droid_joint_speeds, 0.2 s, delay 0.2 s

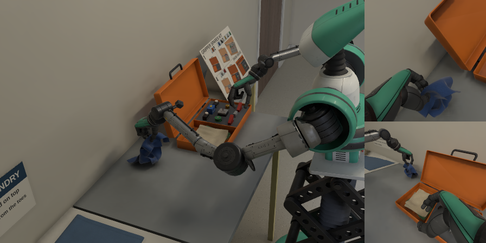R joints 82 86 -86 126 93 -37 30, 426 -189 961, -13 48 -87, 96 26 0, 31, tips 15 23 124, 24 69 126, 6 70 126, -10 40 66, -21 39 60. L joints 65 22 -42 65 47 -63 3, 696 138 929, 7 -4 -100, -92 38 -8, 1, tips 16 -41 122, 23 -58 124, 6 -57 123, -10 -43 56, -22 -42 51. Torso joints 260. Base. Camera -67 1324 1838, 39 -76 -51, -90 -42 -6

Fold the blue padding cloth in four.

[0.00, 0.00, 0.00, 0.00, 0.01, 0.00, -0.01, 0.67, 0.000, 0.000, 0.000, 0.000, 0.000, 0.000, 0.000, 0.000, 0.000, 0.000, 0.000, 0.000, 0.000, 0.000, 0.000, 0.01, 0.17, 0.05, 0.51, 0.05, -0.32, 0.20, 1.00, 0.000, 0.000, 0.000, 0.000, 0.000, 0.000, 0.000, 0.000, 0.000, 0.000, 0.000, 0.000, 0.000, 0.000, 0.000, 0.000, 0.000, 0.000, 0.00]
